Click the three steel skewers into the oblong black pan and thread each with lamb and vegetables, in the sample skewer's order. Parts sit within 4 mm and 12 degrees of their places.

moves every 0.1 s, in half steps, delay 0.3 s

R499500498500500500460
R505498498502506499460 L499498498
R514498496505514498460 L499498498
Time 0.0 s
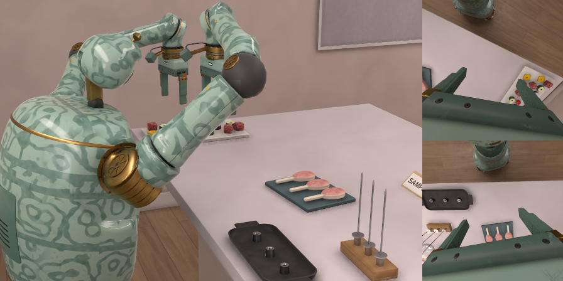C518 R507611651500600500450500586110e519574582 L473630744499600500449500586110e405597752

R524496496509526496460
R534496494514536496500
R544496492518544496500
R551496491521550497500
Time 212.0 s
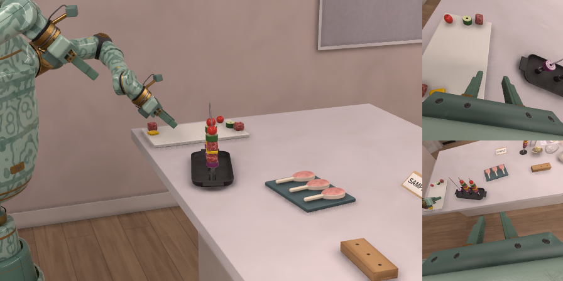C518 R432587641565571527538500408034e341581593 L468662787569570516523500403043e403604840

L450512596500488500500
L451520593501490502500
L459522581501492502500
L468522562
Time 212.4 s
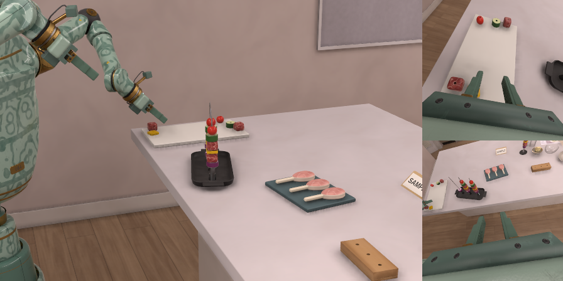C518 R432587641565571527538500408034e341581593 L458664808567570523533499406043e393582843

L480516539
L490508517
hold
hold
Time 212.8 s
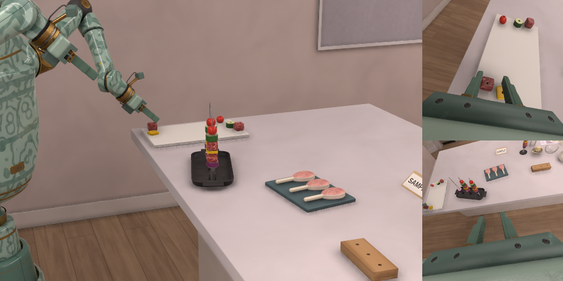C518 R432587641565571527538500408034e341581593 L450668823566571526538500407043e386572842

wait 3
L501498497
hold
hold
L500500500
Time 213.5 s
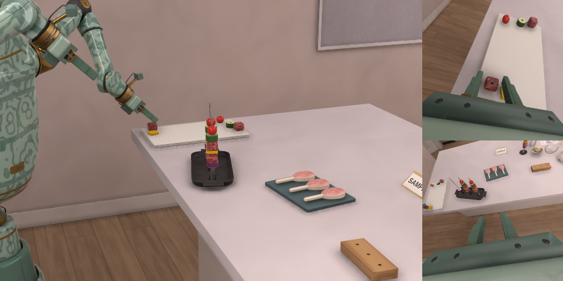C518 R432587641565571527538500408034e341581593 L449669824565571526538500407043e385572842

hold
L500500500500500500496
L497502499500504500500
L497506497500508500500
L497508497
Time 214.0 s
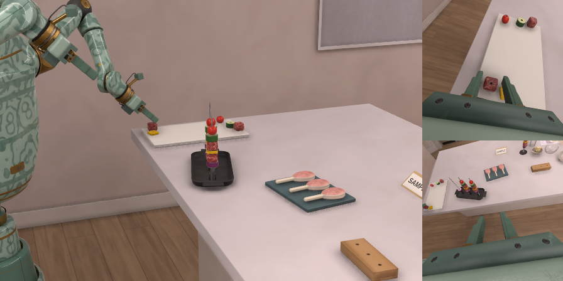C518 R432587641565571527538500408034e341581593 L450669824565571526538500407043e386572842

L499510498
L500510500
L500510500500502500500
L498510501
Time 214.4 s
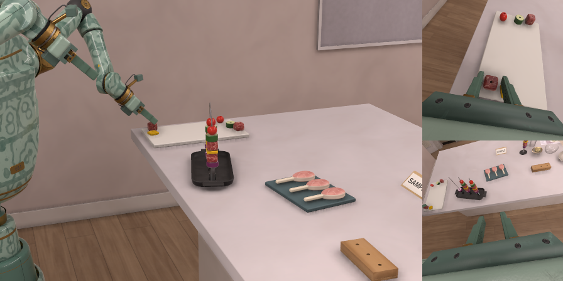C518 R432587641565571527538500408034e341581593 L449670823566571524534500406039e385572842

L498510501
hold
hold
hold
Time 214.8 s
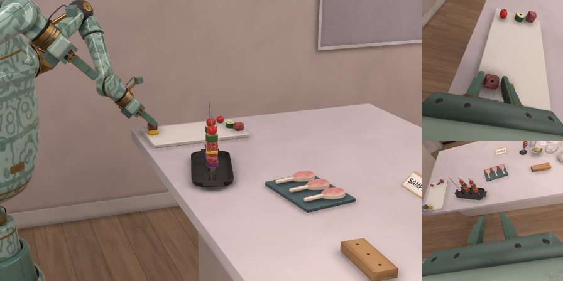C518 R432587641565571527538500408034e341581593 L449673823566571524533500406039e386574843

Le490512507
Le478522514
Le470526517
Le470528515
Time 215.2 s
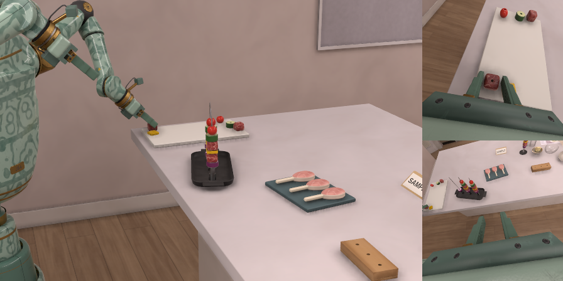C518 R432587641565571527538500408034e341581593 L449673823566571524533500406039e387575843

Le469532514
Le471530513
L498500501e471528513
Le472532510
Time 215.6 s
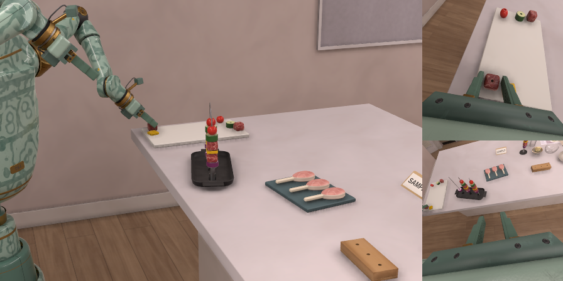C518 R432587641565571527538500408034e341581593 L449673823567571523533500406039e381580846

Le471536508
Le469534509
L498498501e470536507
Le469538505
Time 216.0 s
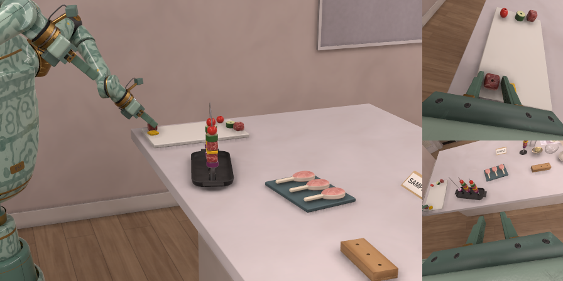C518 R432587641565571527538500408034e341581593 L449673823567571523533500406039e375586849

Le467540505
Le469544503
Le478532501
hold
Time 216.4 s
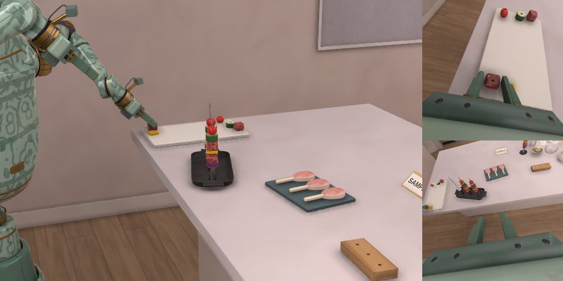C518 R432587641565571527538500408034e341581593 L449673823567571523533500406039e368594850

hold
hold
hold
L500500500500500500497
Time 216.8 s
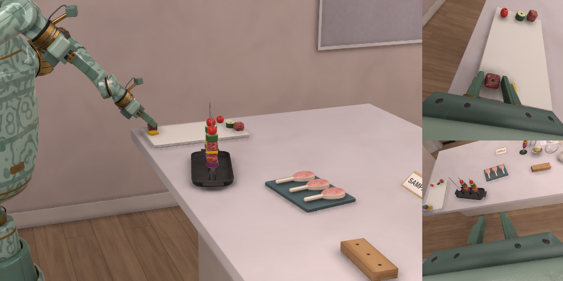C518 R432587641565571527538500408034e341581593 L449673823567571523533500406039e364600851

L500500500
L500500500500500500497
hold
L498498501500500500497
hold
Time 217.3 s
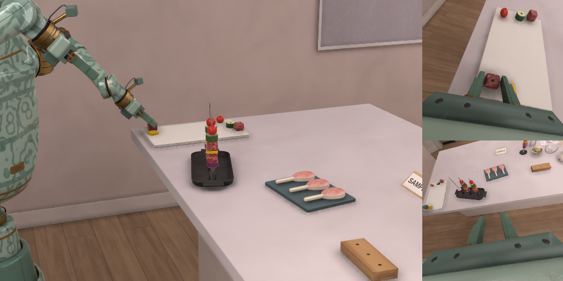C518 R432587641565571527538500408034e341581593 L449673823567571523533500406036e364600851

L500496500
L502478499
L505454498
L522430490e498486501
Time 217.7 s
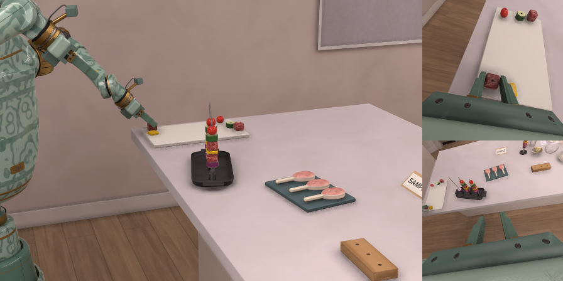C518 R432587641565571527538500408034e341581593 L449673823567571523533500406031e364600851

L542414482500502500500e515494500
L552416460500506500500
L556430438500508500500
L553438420500510500500
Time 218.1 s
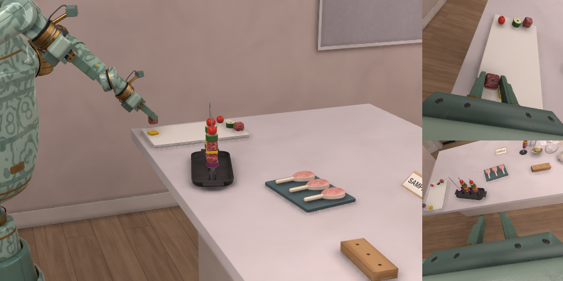C518 R432587641565571527538500408034e341581593 L451665823567571523533500406031e363598851

L549440413500512500500
L544442411499512498500
L543444409499510498500
L541444408500510500500
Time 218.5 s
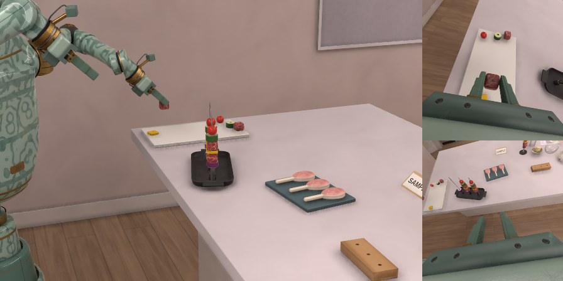C518 R432587641565571527538500408034e341581593 L463649811567571520528500404031e375597850

L541444408500512500500
L541444408499512498500
L538444407499510498500
L536450403502512499500e588492436
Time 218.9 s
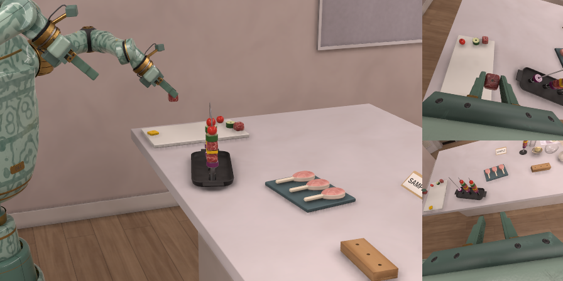C518 R432587641565571527538500408034e341581593 L472637792569571514520500402031e395599844

L537458401500512500500
L538468398499512498500
L536480397499512498500
L531490412499510498500
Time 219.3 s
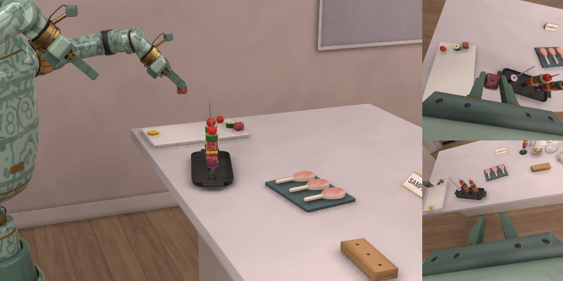C518 R432587641565571527538500408034e341581593 L480626772570571509512500401031e414599832

L524496435500508500500
L513500466
L503500488499502498500
hold
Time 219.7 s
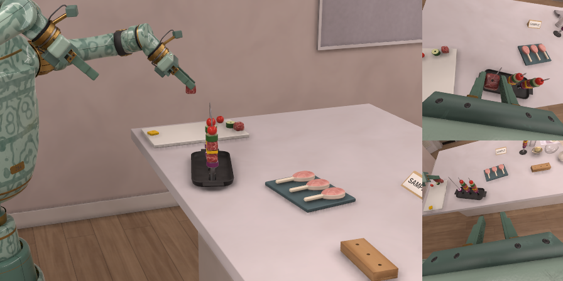C518 R432587641565571527538500408034e341581593 L488622751570571503504500400031e428597817

hold
hold
hold
L521500504
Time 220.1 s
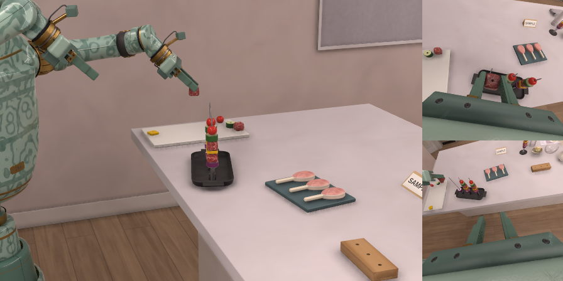C518 R432587641565571527538500408034e341581593 L490622746571571502502500400031e430597813

L543500503
L552504504
L546506502
L531508502
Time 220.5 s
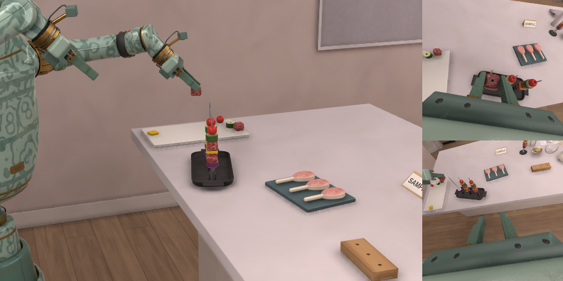C518 R432587641566571527538500408034e341581593 L493622747571571502502500400031e430598813

L516510502
L507518501
L503526501
L500540500
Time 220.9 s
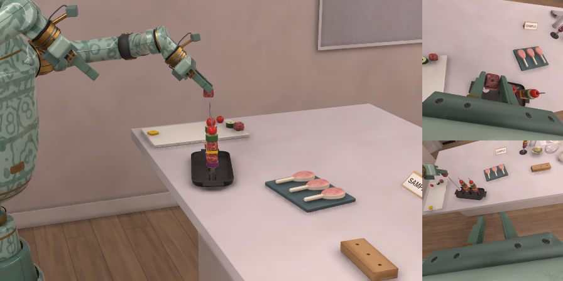C518 R432587641565571527538500408034e341581593 L502623747571571502502500400031e432599810

L498554501
L498574501
L501588502e495528504
L500594500e496528502
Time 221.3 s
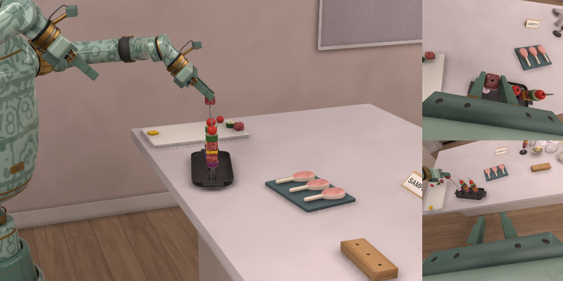C518 R432587641565571527538500408034e341581593 L502631747571571502502500400031e432601810

L498594501
L498582501
L500562500
L498534501
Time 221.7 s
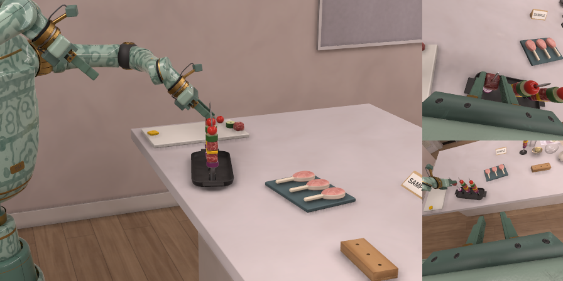C518 R432587641565571527538500408034e341581593 L502649747571571502502500400031e431607811

hold
hold
L500498500
hold
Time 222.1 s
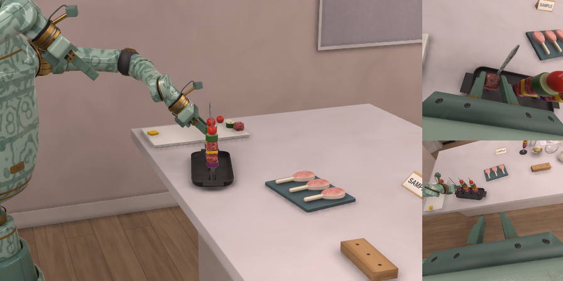C518 R432587641565571527538500408034e341581593 L502660747571571501502500400031e431612810

L500498500500500500509
L498498501
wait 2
L489494500
L471486499
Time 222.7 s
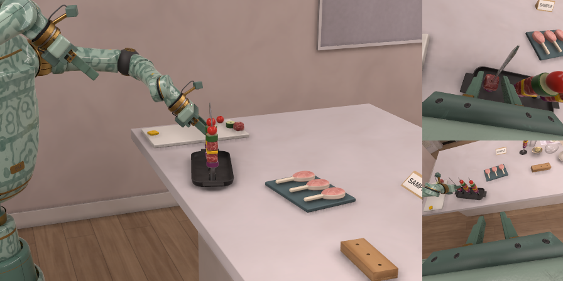C518 R432587641565571527538500408034e341581593 L502660747571571501502500400040e431612810

L448478505500498500500
L425474518500494500500
L419480540500488500500
L428496566500480500500
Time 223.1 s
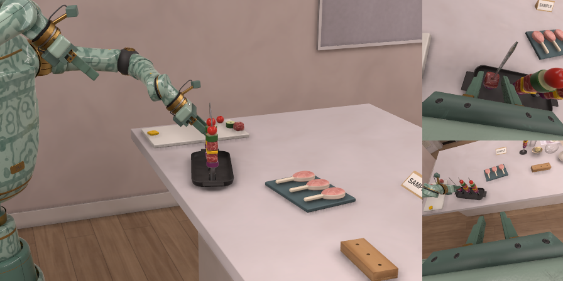C518 R432587641565571527538500408034e341581593 L500659747571571501502500400040e430612811

L439510585501476502500
L445518594501474502500
L446518596500472500500
L447518598500472500500
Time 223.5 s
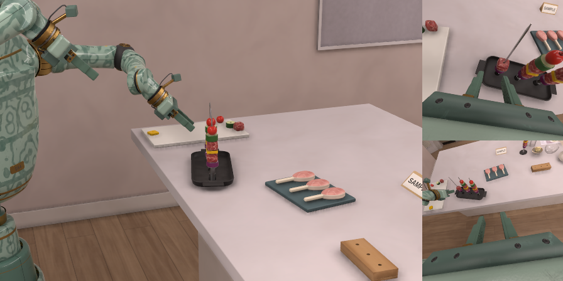C518 R432587641565571527538500408034e341581593 L484655755571570507510500401040e425610820

L447518598501472502500
L444520596501472502500
L444518596501472502500
L446518596502472499500
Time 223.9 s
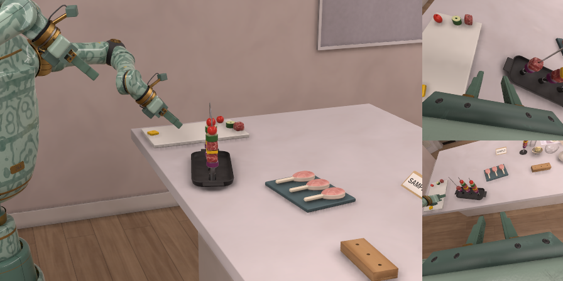C518 R432587641565571527538500408034e341581593 L473659774568570520529499404040e414607831

L447520593502474499500
L448526590501480502500
L454528579501486502500e440474528
L465524559e452484519
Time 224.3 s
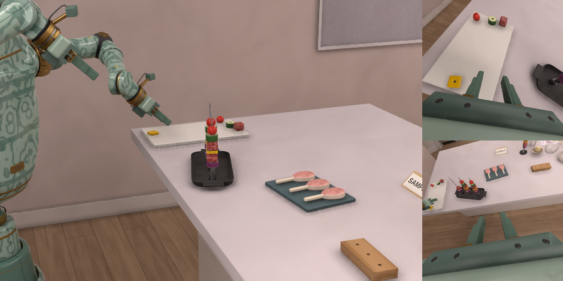C518 R432587641565571527538500408034e341581593 L462662795563570533547499412040e402603841

L478516536500496500500
L491508515
L497502503
hold
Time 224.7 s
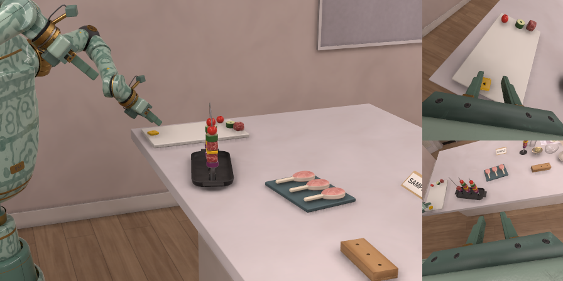C518 R432587641565571527538500408034e341581593 L452668811559571540556500417040e390597846

hold
hold
L500500500
L500504500
L499508498
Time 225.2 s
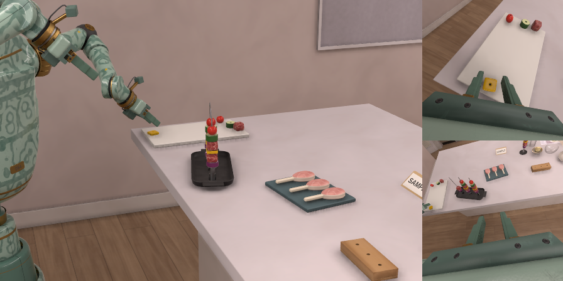C518 R432587641565571527538500408034e341581593 L451669813558571540557500418040e388597847

L497510499
L497510499
L498510501
L498510501
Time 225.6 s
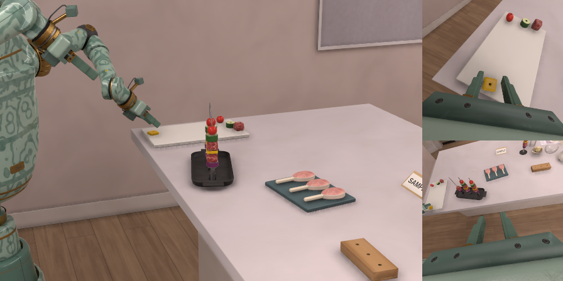C518 R432587641565571527538500408034e341581593 L451670812558571540557500418040e389597847

L500510500
L500510500
L500510500
L498510501
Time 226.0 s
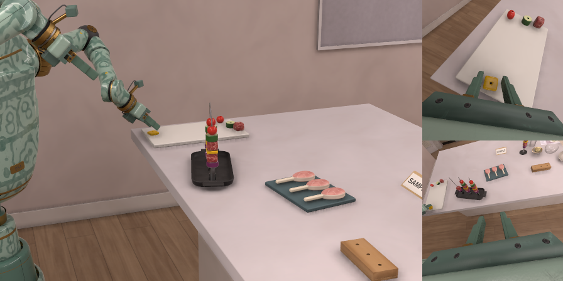C518 R432587641565571527538500408034e341581593 L450672813558571540557500418040e390598846

L498510501
L499512498
L499512498
L500510500
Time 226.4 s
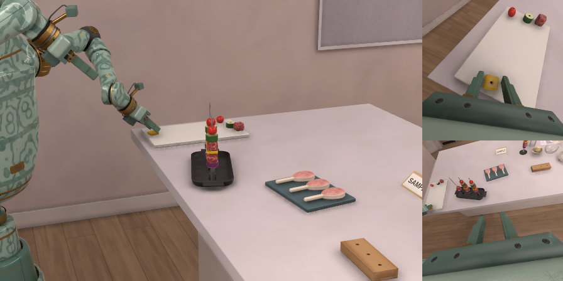C518 R432587641565571527538500408034e341581593 L451675813558571541557500418040e391598846

L501508502
L500510500
L498500501
hold
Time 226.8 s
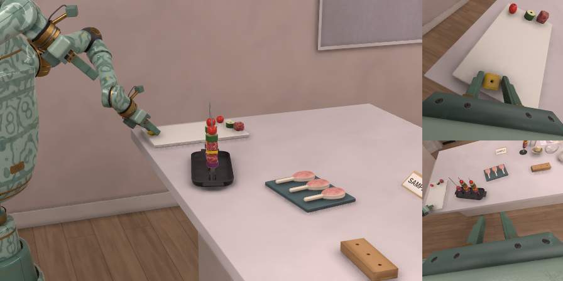C518 R432587641565571527538500408034e341581593 L451677812558571540557500418040e393599845

hold
hold
hold
hold
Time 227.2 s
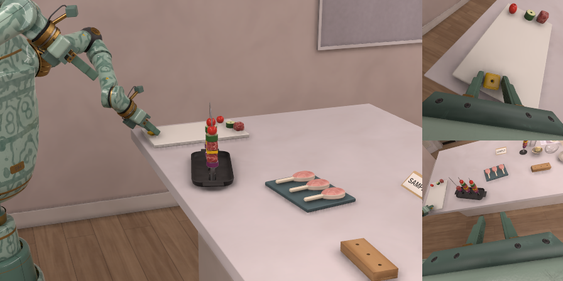C518 R432587641565571527538500408034e341581593 L451677813558571540557500418040e393599845

L500500500500500500497
hold
L500500500500500500497
hold
L500500500500500500497
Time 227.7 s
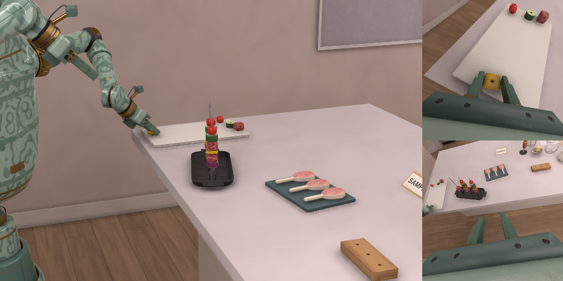C518 R432587641565571527538500408034e341581593 L451677813558571540557500418037e393599845

hold
hold
hold
L500492500
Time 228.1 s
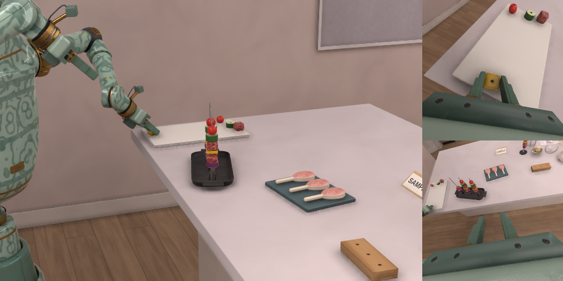C518 R432587641565571527538500408034e341581593 L451677812558571541557500418032e393599845

L502470499
L512444497
L532424488500502500500
L551414476500506500500
L556420454500514500500
L555428432500518500500
